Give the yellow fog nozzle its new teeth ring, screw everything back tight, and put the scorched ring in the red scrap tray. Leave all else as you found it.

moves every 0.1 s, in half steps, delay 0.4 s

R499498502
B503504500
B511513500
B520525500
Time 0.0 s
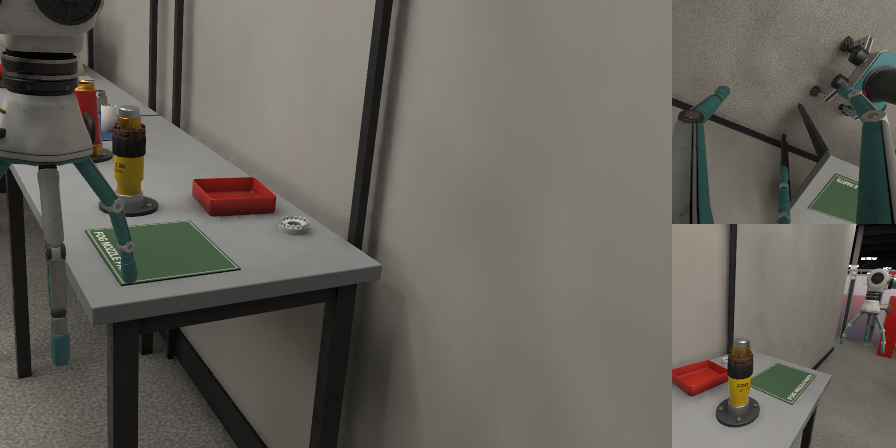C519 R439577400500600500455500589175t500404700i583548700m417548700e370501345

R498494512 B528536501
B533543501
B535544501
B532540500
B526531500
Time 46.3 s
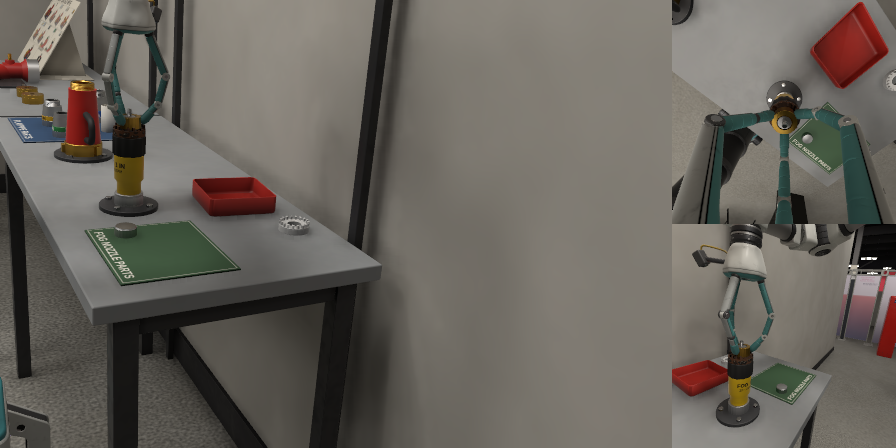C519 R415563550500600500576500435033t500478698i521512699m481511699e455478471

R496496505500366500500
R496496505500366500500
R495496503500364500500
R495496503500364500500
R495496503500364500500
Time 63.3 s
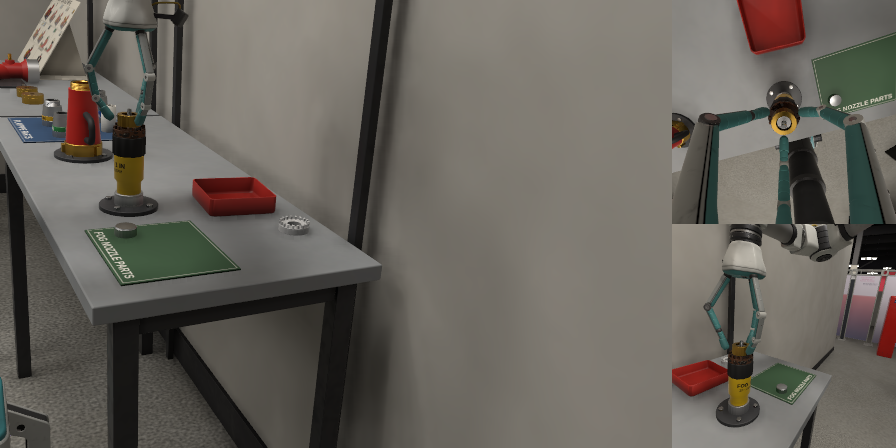C519 R416562550500600500463500407051t500468700i527516700m473516700e454484470

R497498503501644498500t500504500i497498500m503498500e486532491
R497498500500644500500t500506500i495497500m505497500
R497498500500644500500t500506500
R497498500500644500500t500506500i495497500m505497500
R497500500498632499500t500506500i495497500m505497500
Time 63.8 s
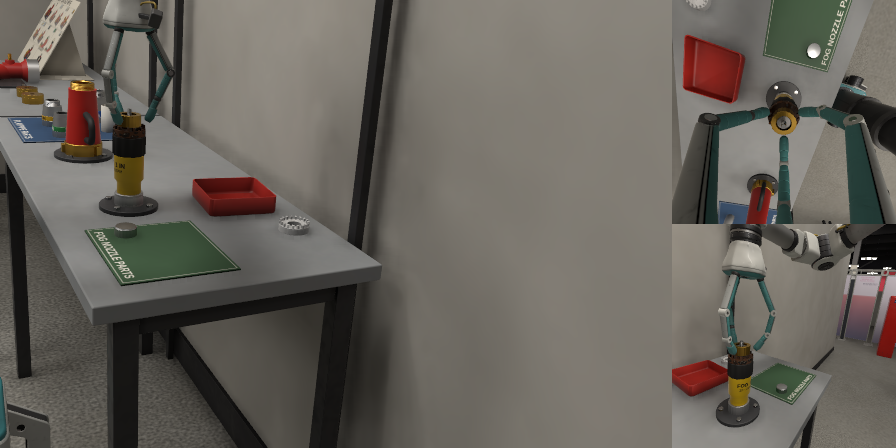C519 R416562550500600500401500485051t500468700i527516700m473516700e451492469

R497500500498592499500t500501500i495497500m501500500
R497500500500548500500t500505498i494497498m506496498
Rt500510496i488494495m513491495
Rt500513496i484493494m515489494
Rt500510497i487495496m512491496
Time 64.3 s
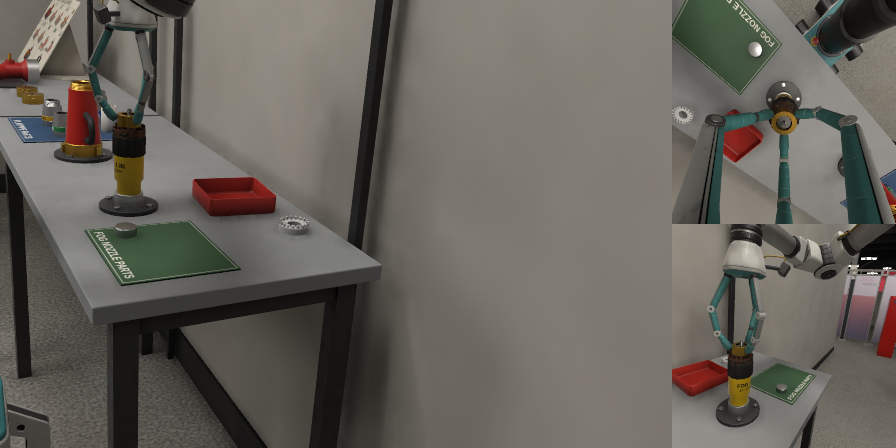C519 R416562550500600500436500577037t500476700i522512700m478513700e447500467

Ri487495496
R496496502498474499500m512490496
R496496502498432499500i486495496
R497496503500394500500t500510498i486494496m514490496
R499496502500374500500t500511497i488493496m515492495
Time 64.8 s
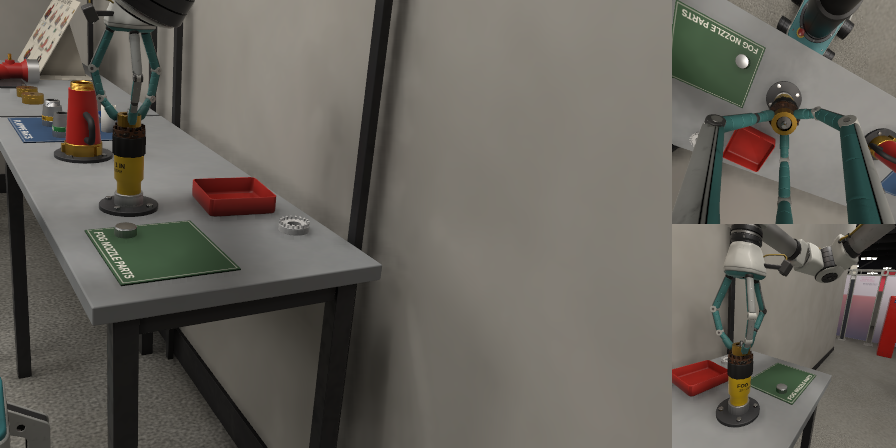C519 R416563550500600500454500589034t500477699i521511699m480512699e446502467

R499496502500368500500t500512497i487492496m517493495e521456500
R497496503500366500500m517492494
R497496503500364500500t500513496i486492495m518491494
R496496502500364500500i484491495m517490494
R496496502500364500500i483491494m518490494
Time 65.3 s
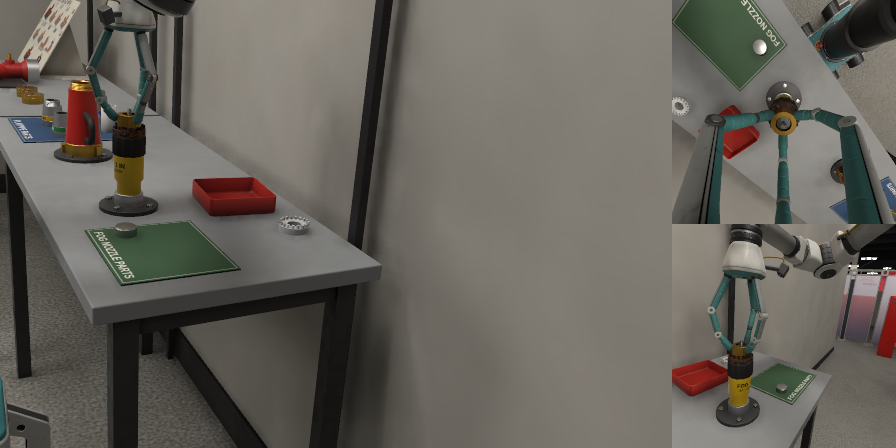C519 R416562550500600500417500556034t500477699i519512699m479511699e448498468

R496496502500366500500
R496496502500366500500
R496496502500366500500
R496496502500364500500
R497496500500364500500
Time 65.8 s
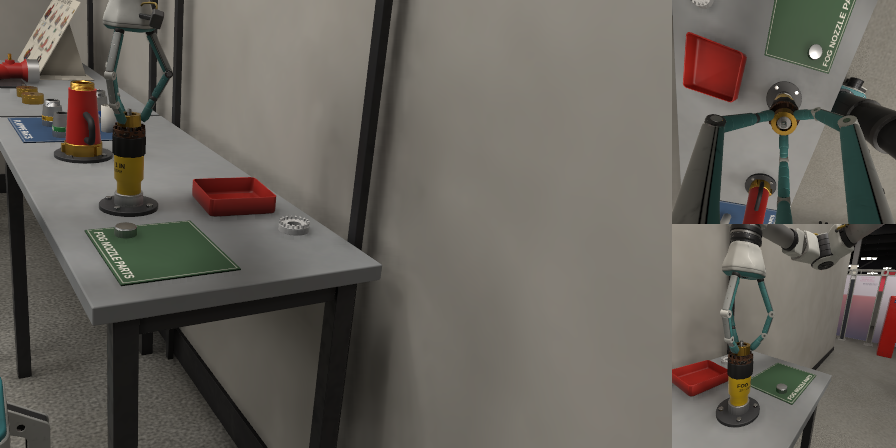C519 R416562550500600500411500454033t500477699i520512699m479511699e452488469

R497496500500366500500
R496496499500366500500e510464501
R497496500500366500500
R497496500500364500500
R497496500500366500500
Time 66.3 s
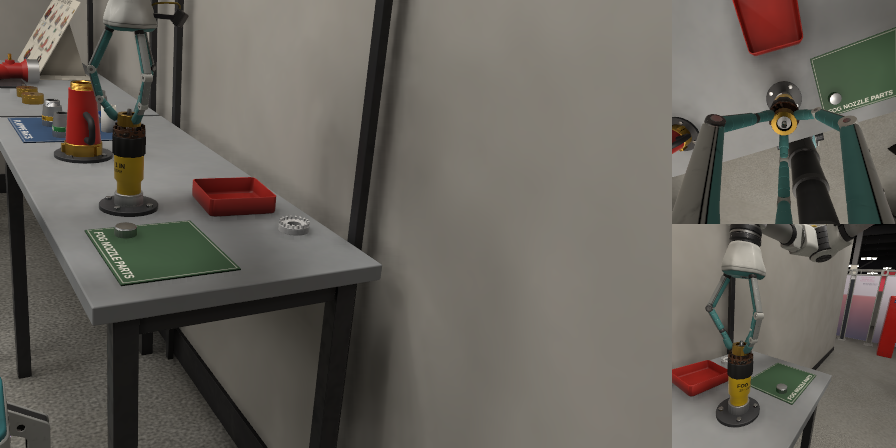C519 R416562550500600500489500401033t500477699i520512699m479512699e454482471

R497496500500366500500
R497496500500366500500
R497496500500364500500
R497496500500364500500
R497496500500366500500
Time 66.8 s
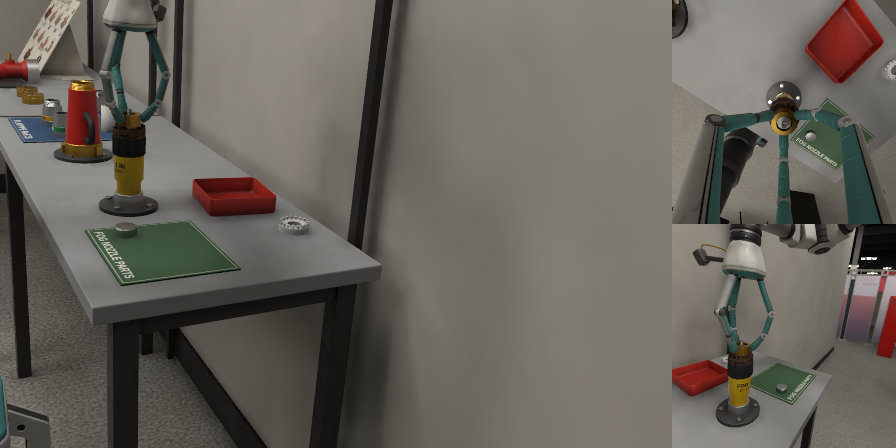C519 R416562550500600500576500435033t500477699i520512699m479512699e456475472

R498496499500366500500
R497496500500366500500
R497496500500364500500
R499496502500364500500e503470505
R499496502500364500500
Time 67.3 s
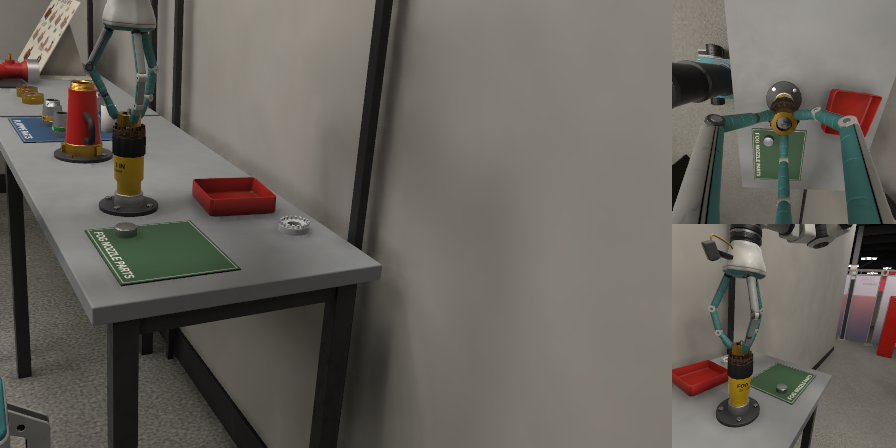C519 R415562550500600500596500526033t500477699i520512699m479511699e456471474

R499496502500366500500t500512497i485491495
R499496502500394500500t500506499i493496498m509495498
Rt500501500i500501500m500501500
Rt500499500i501501500m499501500
R499498502498498499500t500499500i501501500m499501500
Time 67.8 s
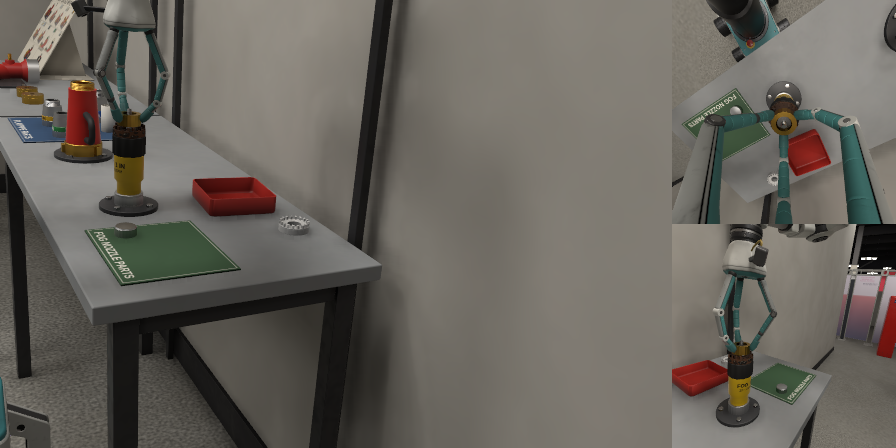C519 R415562550500600500541500591033t500477699i520512699m479511699e457466475

R499498502500530500500t500498500i501501500m498501500
R497498500500574500500t500497500i502501500m497502500
R497498500500610500500t500493500i505503500m495503500
R496498499500628500500t500495500i505502500
R496500499500634500500
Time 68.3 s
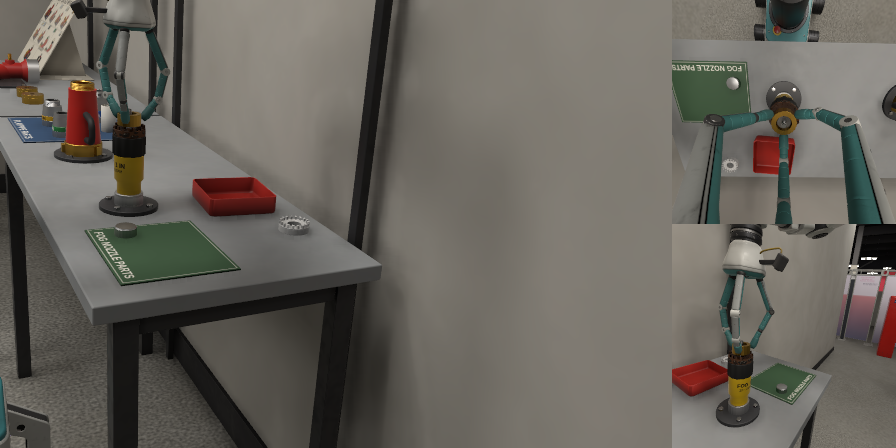C519 R416562550500600500497500600038t500475699i522513700m478512700e457465476

R496498502500636500500
R497498500500636500500
R496498502500636500500
R497498500500636500500
R497498500500636500500e496520492
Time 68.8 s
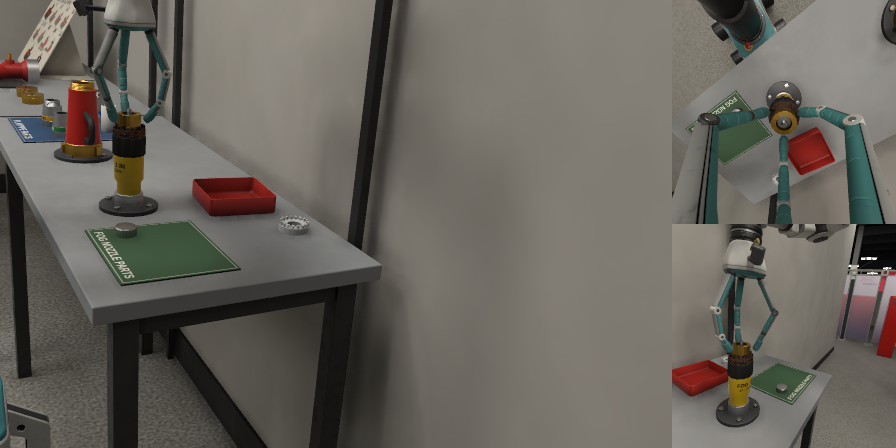C519 R416562550500600500562500578050t500468699i527516700m473515700e457468474

R499498502500636500500
R499498502498636499500
R497500500500636500500
R497498500500636500500i499500500m501500500
R497498500500636500500t500505500i495497500m505498500
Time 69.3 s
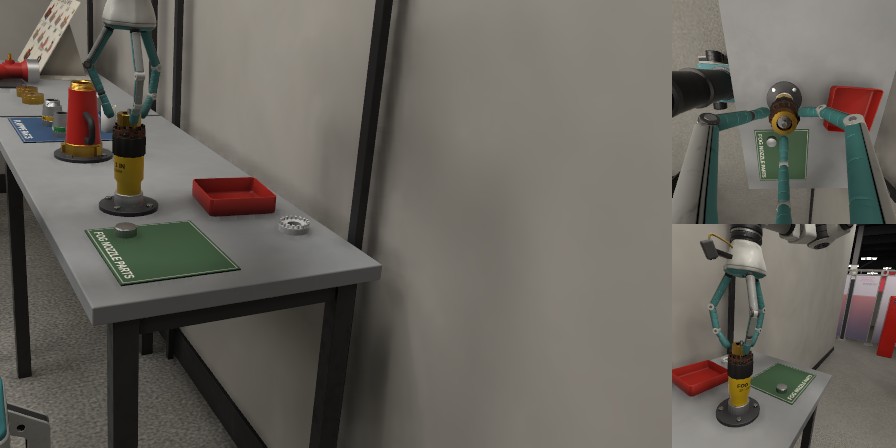C519 R415562550500600500600500491050t500468699i527516700m472515700e456473473

R497498500500636500500
R496498502498636499500t500505500i496497500m505497500
R496498502498636499500t500505500i496497500m505497500e495522493
R497498500498608499500t500505500i496498500m505497500
R499498502501566498500t500499500i499500500m505497500
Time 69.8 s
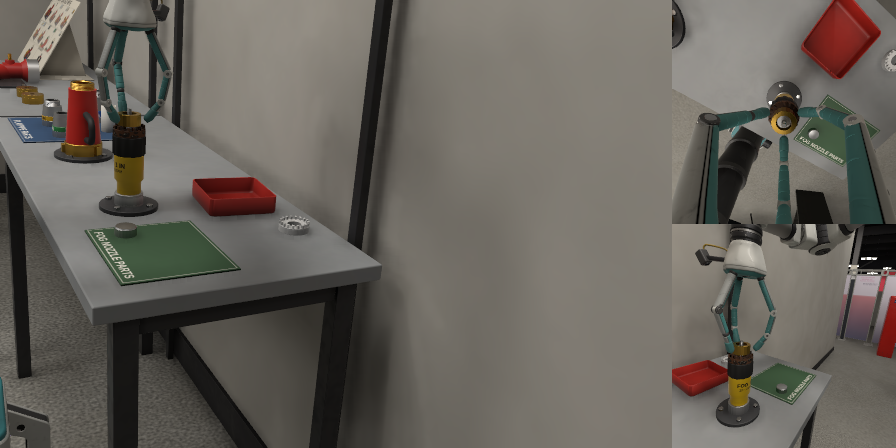C519 R416562550500600500538501408044t500471699i524514700m475515700e455480471

Rt500504499i493498498m506495498
Rt500509497i487493495m512492495
R497500500500502500500t500511497i486493496m513491495
Ri488494496
R497498500500490500500t500509498
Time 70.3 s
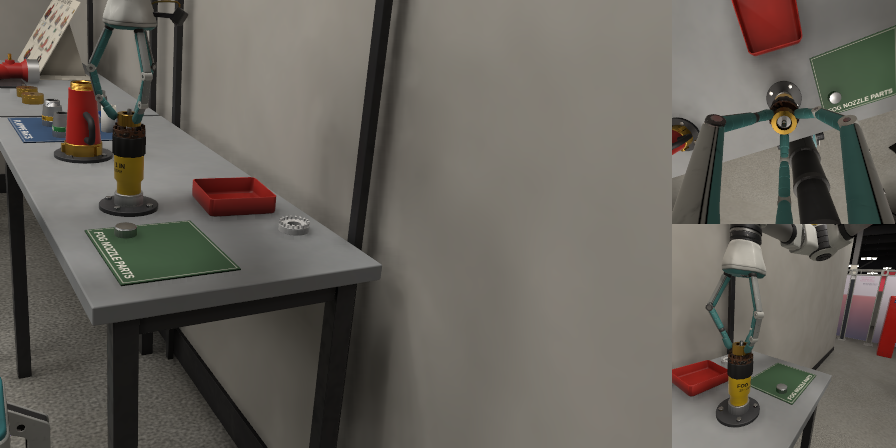C519 R416562550500600500465500406037t500475700i522512700m479513700e454483470

R497498500500452500500i487494496m513491495
R496498502498412499500
R496498502498382499500t500510497i488492496m515492495
R496498502500372500500
R497498500500368500500
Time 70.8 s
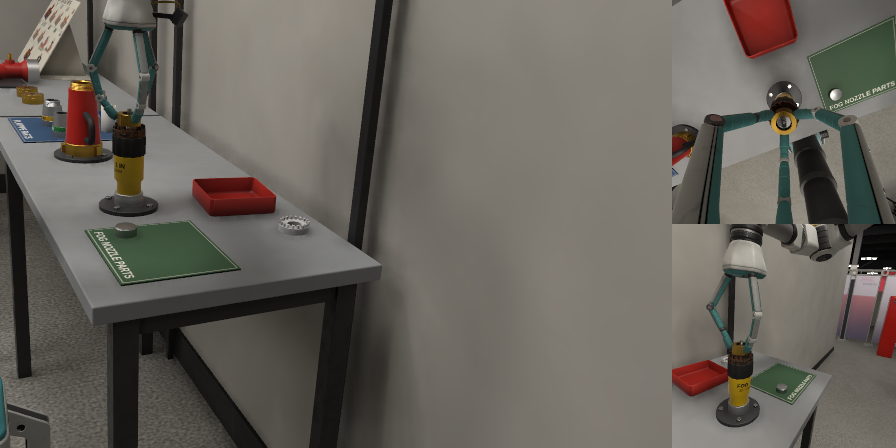C519 R416562550500600500465500406034t500476699i520511699m480512700e454483470

R497496500500366500500i487492496
R497498500500366500500
R497498500500366500500t500511498i486492496m516491495
R497498500500366500500t500511497
R497496500500366500500i486491495m517491494
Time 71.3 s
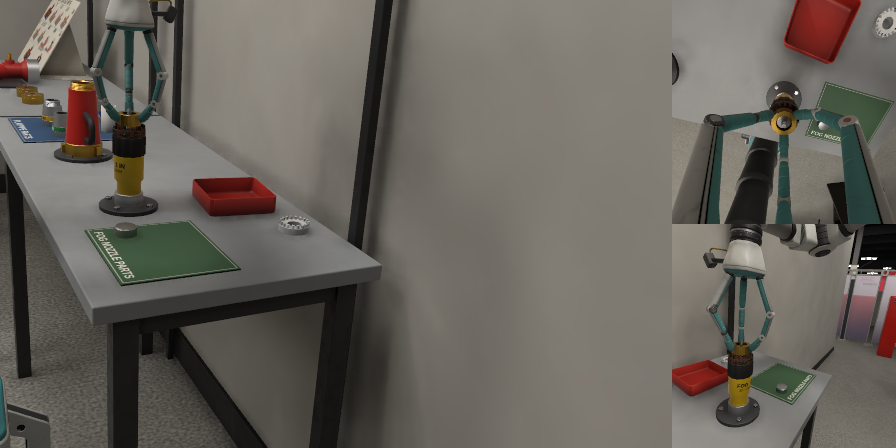C519 R416562550500600500538500407034t500476699i520512699m480512699e455478471

R497498500498366499500
R497498500500368500500t500512497i485490495
R497498500500368500500m518490494e503472505
R497496500500366500500i484490495
R497496500500366500500
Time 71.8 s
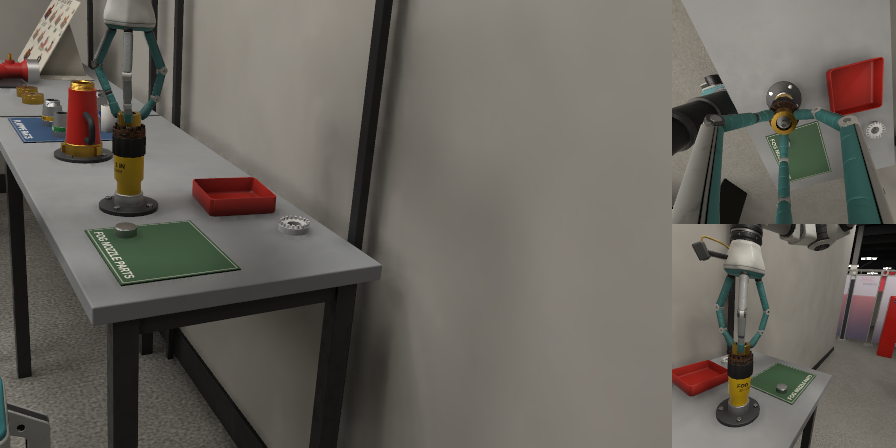C519 R416562550500600500598500479034t500477699i520512699m480512699e456473472

R497494500500366500500i483489494
R497492500500366500500
R499492502498376499500
R496494502498414499500
R496496502500454500500
